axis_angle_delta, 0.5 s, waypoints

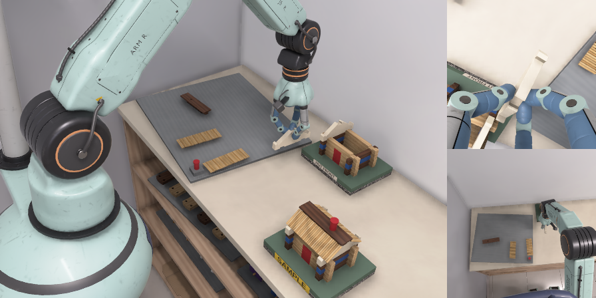R 516 9 136, -1 -7 -100, 5 100 -7, 8, tips 0 -16 147, 7 7 144, -7 7 144. Base. Camera -150 -672 828, 44 65 -63, 83 -56 0

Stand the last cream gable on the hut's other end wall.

position: 11.4 -8.5 1.5; rotation: -0.38 -0.09 0.92 2.1; gripper: 0.0; thumb: 0.0 1.2 -0.5; index: -0.6 -0.8 -0.5; middle: 0.6 -0.7 -0.5
